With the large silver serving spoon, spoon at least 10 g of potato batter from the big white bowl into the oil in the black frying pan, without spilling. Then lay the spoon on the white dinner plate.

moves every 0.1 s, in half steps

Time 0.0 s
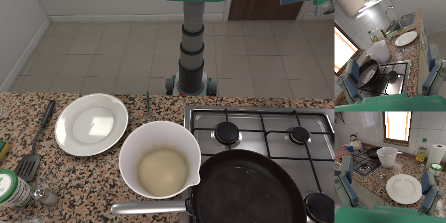C555 R414573417551507414416524452116e447512478 L588586395405507468471529591116e688598480

R499498502 L499496502
B503497498
B509489494
B518477489
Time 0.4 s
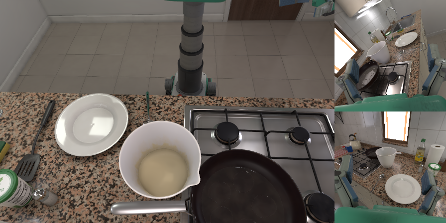C555 R412572417549507413415524453116e445512477 L586586392405506469472529591116e685598477

B527467483
B533459479
B536454477
B537453476
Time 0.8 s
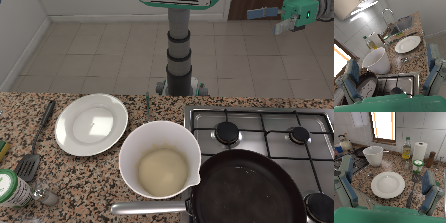C555 R387573412545507411412525458116e422512471 L560586378403507475478529593116e664597456

B536457476
B532463479
B525470483
B517480488
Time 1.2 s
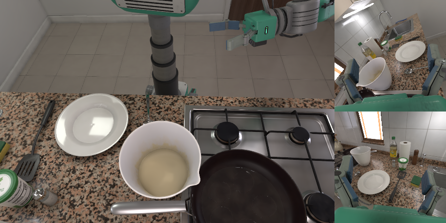C555 R360574411539507408410525464116e403512467 L530586366402507481484529594116e642598437

B508491494
hold
hold
hold
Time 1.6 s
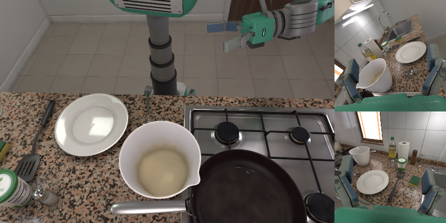C555 R359573411538507408410524465116e402511467 L528586364402507482485530594116e639599435

hold
hold
hold
hold
